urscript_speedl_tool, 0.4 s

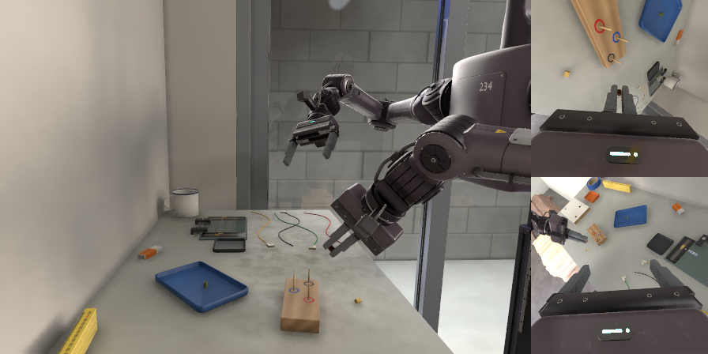R 105 106 934, -33 66 -68, -76 24 60, 110. L 128 240 649, -46 72 52, -63 -68 37, 8. Camera 330, 0 17 99, 100 -1 0

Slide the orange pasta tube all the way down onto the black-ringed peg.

speedl(in_tool([0.000, 0.000, 0.000, 0.00, 0.00, 0.00]), a=5) # right
rq_move(0) # right
speedl(in_tool([0.038, 0.023, 0.000, 0.06, 0.15, -1.36]), a=5) # left
rq_move(238) # left
